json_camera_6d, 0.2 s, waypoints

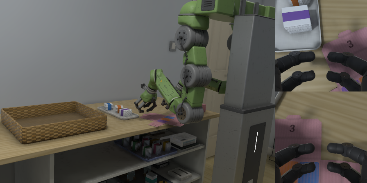R 179 101 1694, -52 78 34, 48 -6 87, 19, tips 18 -17 131, 18 17 131, -18 17 131, -18 -18 131. L 33 110 1565, -28 75 60, 84 -11 54, 18, tips 18 17 131, 18 -17 130, -18 -17 131, -18 17 130. Base. Camera 1242, 6 -98 -18
{"right": {"position": [0.179, 0.101, 1.694], "rotation": [-0.705, -0.621, 0.342, 0.481, -0.064, 0.875], "gripper": 0.019, "thumb": [0.018, -0.017, 0.131], "index": [0.018, 0.017, 0.131], "middle": [-0.018, 0.017, 0.131], "ring": [-0.018, -0.018, 0.131]}, "left": {"position": [0.033, 0.110, 1.565], "rotation": [-0.468, -0.650, 0.599, 0.838, -0.109, 0.535], "gripper": 0.018, "thumb": [0.018, 0.017, 0.131], "index": [0.018, -0.017, 0.130], "middle": [-0.018, -0.017, 0.131], "ring": [-0.018, 0.017, 0.130]}, "base": [0.000, 0.000, 0.000]}

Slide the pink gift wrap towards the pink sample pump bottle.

{"right": {"position": [0.202, 0.132, 1.700], "rotation": [-0.741, -0.627, 0.241, 0.401, -0.125, 0.908], "gripper": 0.019, "thumb": [0.018, -0.017, 0.131], "index": [0.018, 0.018, 0.131], "middle": [-0.018, 0.018, 0.131], "ring": [-0.018, -0.018, 0.131]}, "left": {"position": [0.095, 0.141, 1.536], "rotation": [-0.511, -0.668, 0.541, 0.772, -0.080, 0.630], "gripper": 0.018, "thumb": [0.018, 0.017, 0.130], "index": [0.018, -0.017, 0.131], "middle": [-0.018, -0.017, 0.131], "ring": [-0.018, 0.017, 0.131]}, "base": [0.000, 0.000, 0.000]}
